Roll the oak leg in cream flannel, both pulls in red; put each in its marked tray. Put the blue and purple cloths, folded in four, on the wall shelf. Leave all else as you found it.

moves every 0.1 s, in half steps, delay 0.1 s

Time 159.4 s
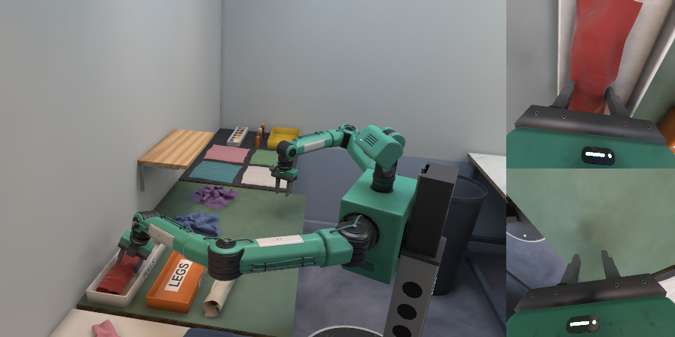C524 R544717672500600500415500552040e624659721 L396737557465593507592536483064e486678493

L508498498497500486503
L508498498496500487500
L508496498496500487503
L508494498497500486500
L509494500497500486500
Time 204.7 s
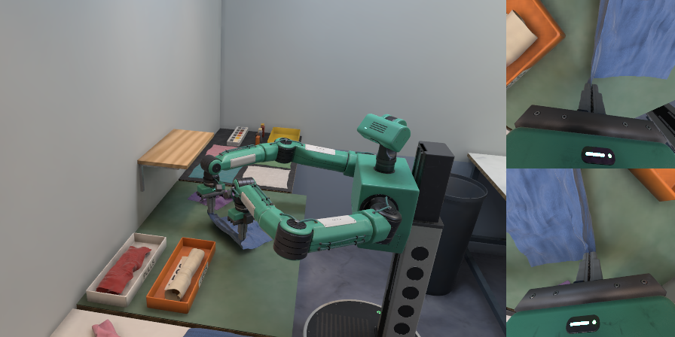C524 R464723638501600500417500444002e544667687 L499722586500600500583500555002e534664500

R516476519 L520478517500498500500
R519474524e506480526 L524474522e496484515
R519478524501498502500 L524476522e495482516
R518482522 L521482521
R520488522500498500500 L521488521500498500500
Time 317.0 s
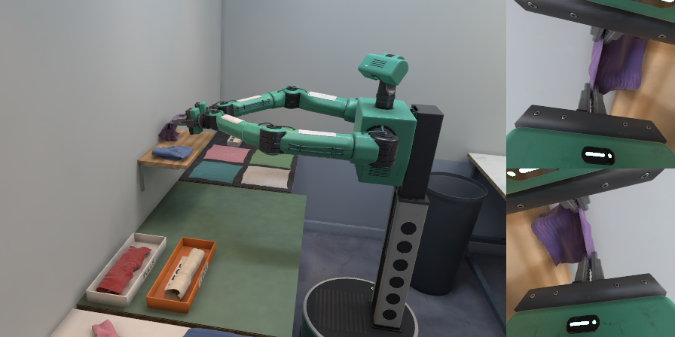C524 R422644723402518507482402504005e558623764 L418644701407517532517598497004e525628608

R522502500 L522504489
R521502501499500498500 L522504489499500498500
R521502498 L519504488e498494492
R522502500502502499500 L520502490
R523502502 L521502492
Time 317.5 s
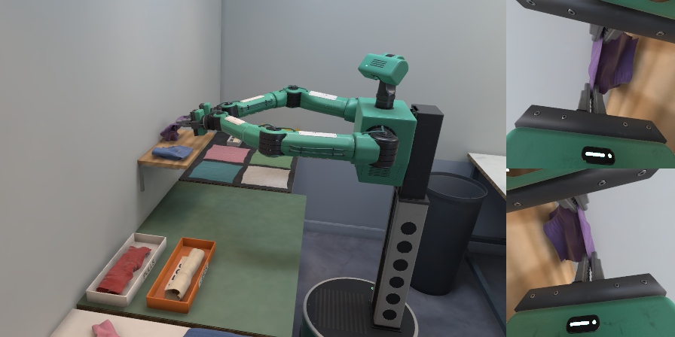C524 R427645722402519507481402504005e560623768 L422645700407518532518598497004e524627604

L513502491
hold
R502500504
hold
hold
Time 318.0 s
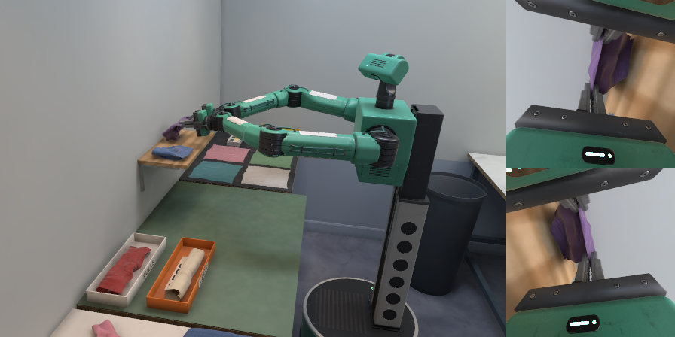C524 R429646722402519507481402504005e561623769 L425645700407518532518598496004e524627602

hold
R513498503 L512500492499498498500
R522498500499502498500 L520500490
R526500498 L523500489
R524500499 L523502489
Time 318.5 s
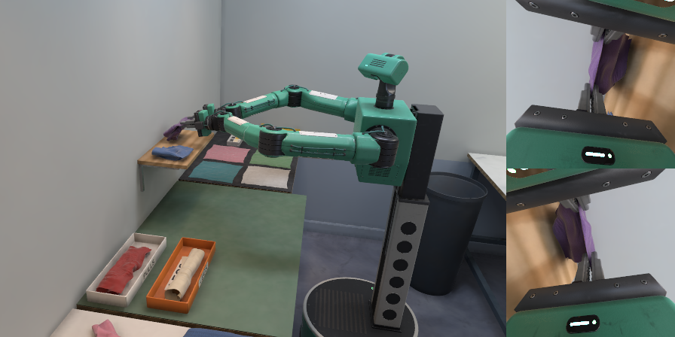C524 R432646721402520507480402504005e562622771 L427646699407519532519598496004e524627600

R522502500 L522504489499498498500
R521504501499500498500 L519504493
R521506501e502496504 L518506491499500498500
R521508501501502497500e504496504 L518512491498500496500
R518514500501502497500 L518516491
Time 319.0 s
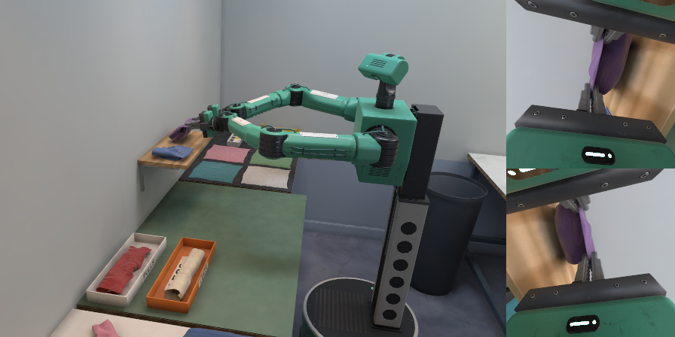C524 R437648720402521507479402504005e564622774 L433647698407521532520598496004e524627597

R518518500500502496500 L518518491501498497500
R518522500 L515524490500498496500
R516522501499500498500 L513524491
R510514502 L508514494
hold
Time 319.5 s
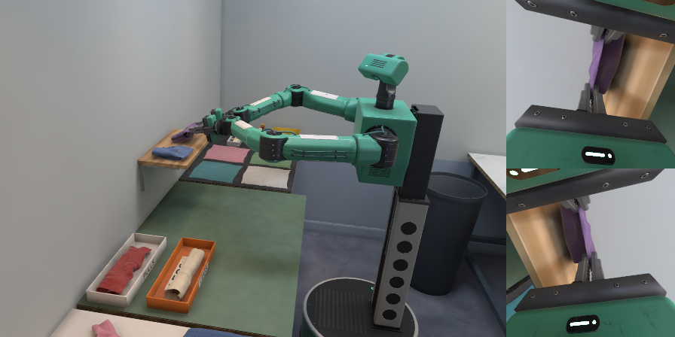C524 R441653719403524507476403505005e564624776 L436653697408523531523597496004e524630595

L502500495
hold
R504498503 L504500494
R508504503500502500500 L508506494
R513510503 L512512492499500498500e499504498
R514514502499502498500 L512514492e499504498
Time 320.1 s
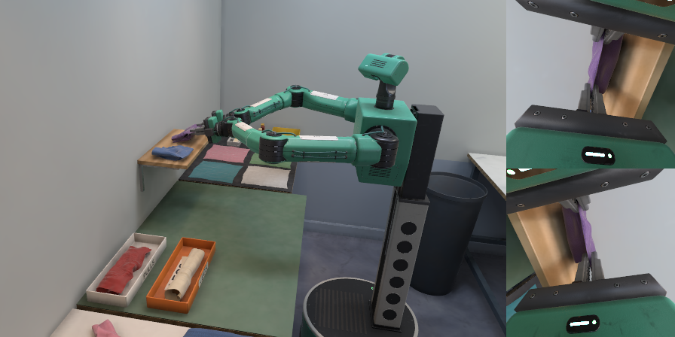C524 R442655719403524507476403505005e565625776 L438654697408524532524597495004e524630594

R514514502 L512514492499498498500e500506500
R512516501 L512518492e499508503
R510516502502500499500 L508518494e501508502
R508516503501500497500 L508518494498500496500e500510500
R508516503500502496500 L507518492
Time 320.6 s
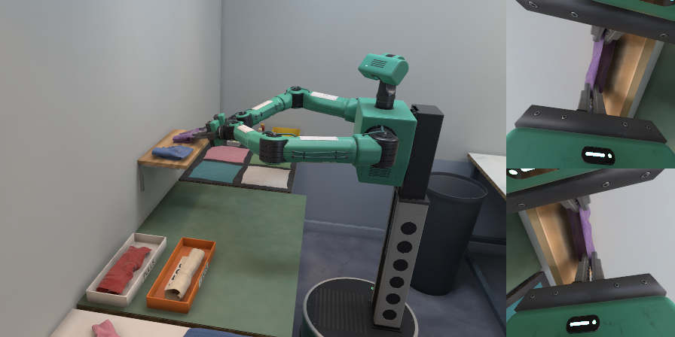C524 R445659719404526507474403505005e565626777 L440659697409526531526597495004e524631593

R507518501500502496500 L505518493498498496500
R505516502500502496500 L504518494498498496500
R504510504
L502504495
R504500503
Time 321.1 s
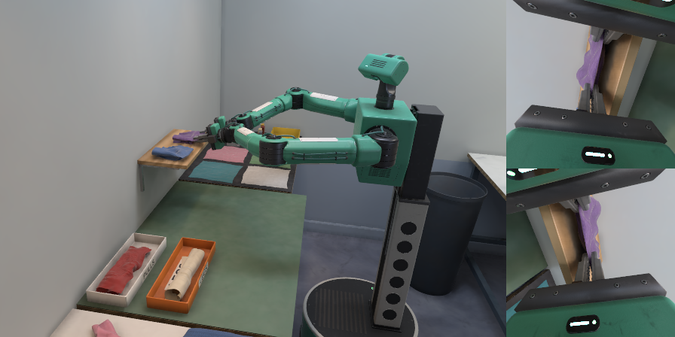C524 R446663718405529507471404505005e565627777 L441662696409528531528596494004e524633593

hold
R502498504500500500510 L502500495499498498510
R500496504500500500503 L500498496499498498505
R500494500500500500497 L501496497500500500500
L502494499
R501494497500500500505 L502494499500500500511
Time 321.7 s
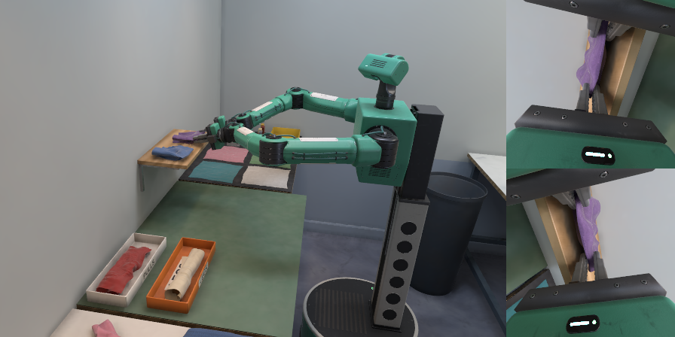C524 R445662719405529507471404505018e565627777 L441662696409529531528596494007e524632593

R502494499 L502494499
R504494498 L502494499
R512494496 L510494497
R522494494 L522496496
R526496494e505494506 L526496494
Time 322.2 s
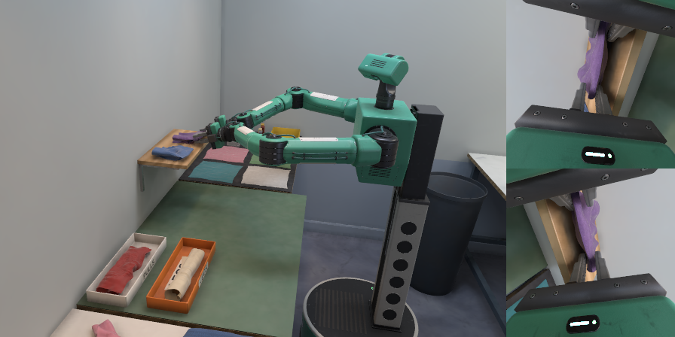C524 R448661718405529507471404506018e566627778 L443661695409529530529596494018e524632592

R526496494 L526496494
R525498497499500498500 L524496495
R525496497 L524496495499500498500e500492496
R524496495 L524498495
R524496495 L527498496
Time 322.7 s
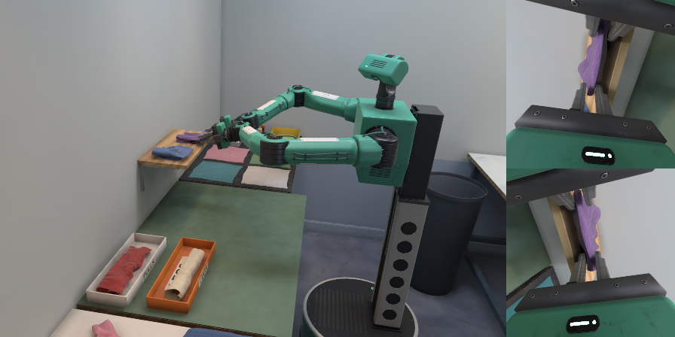C524 R454661717405530507470405506018e568625781 L449661694409530530529595494018e525631589

R524498495 L526498494
R524494495501502497500 L523494493501500497500
R521482497498502487500 L517480489497500490500
R515466495497502479500 L513466485495498480500
R516458497497502477500 L514458482495498476500
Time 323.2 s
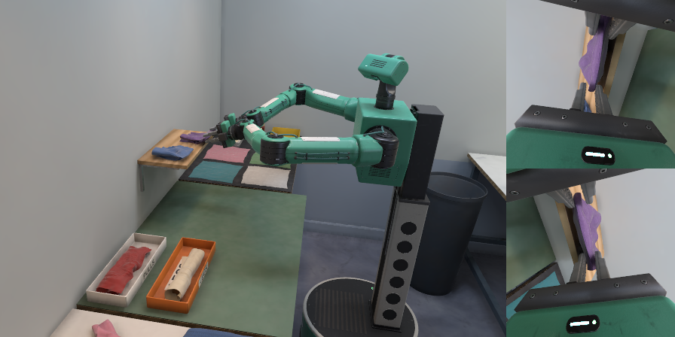C524 R459656716409540508460409508018e569620782 L454656691413540529539592492018e525626586

R516458497497502477500 L514460484495498476500
R514460497495502476500e501452488 L512460483493498477500e504454500
R514460497495502476500 L511458481493498477500e505452502
R517458498497502475500 L512458483493498477500
R519458497497502475500 L514460482495498476500
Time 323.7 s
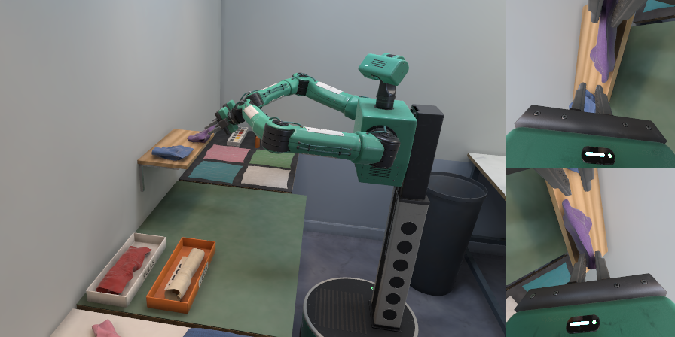C524 R463647716419559508442419512018e571607780 L457646687422558524557581488018e527614584

R517458498497502477500 L514458482495498476500
R517462498497502477500 L514462482494498478500
R512474496497500486500 L511476490496498487500
L504492496
hold
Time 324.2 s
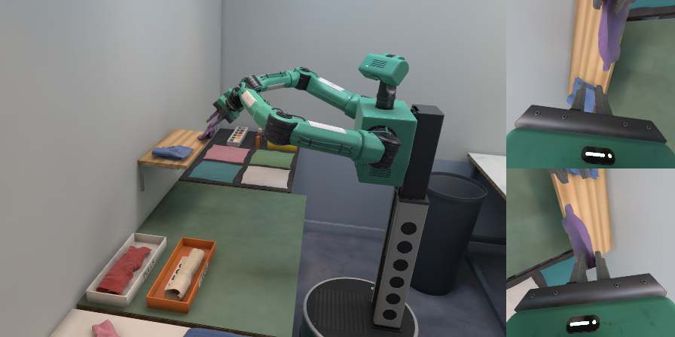C524 R466639716430571507431429514018e571602778 L459639684432570521569571486018e528609585

hold
hold
hold
hold
hold
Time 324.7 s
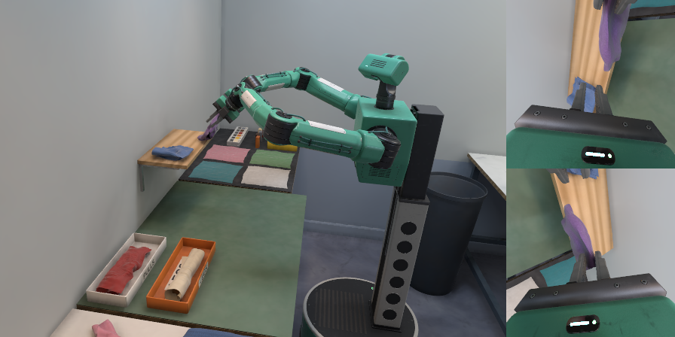C524 R466639716429571507431429514018e571602778 L459639684432570521569571486018e528609585

hold
hold
R503498501500500500495
hold
hold
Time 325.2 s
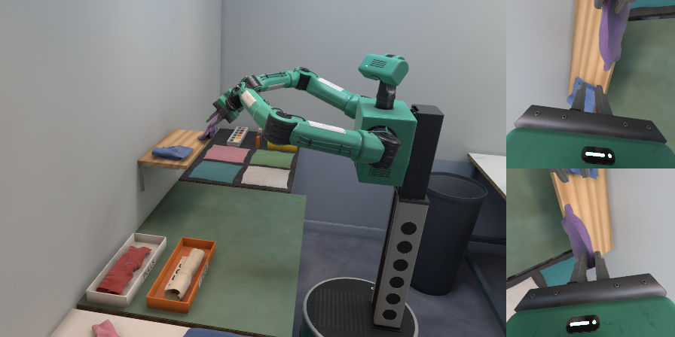C524 R465639716430571507431429514014e571602778 L459639684432570521569571486018e528609585

R504498498500500500496
hold
R502498499500500500497
hold
R504498498500500500497
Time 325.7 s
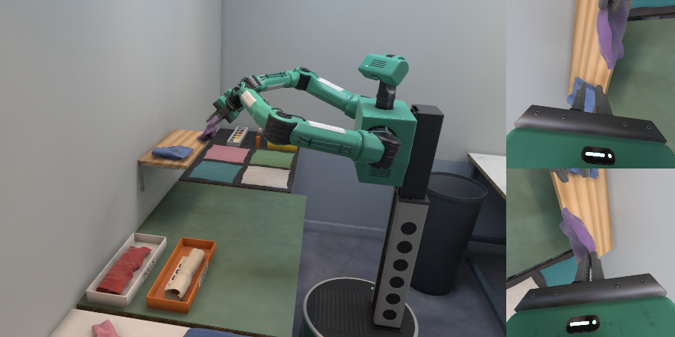C524 R465639716430571507430429514005e571602778 L459639684432570521569571486018e528609585

R504498498
hold
hold
hold
R502498499500500500505
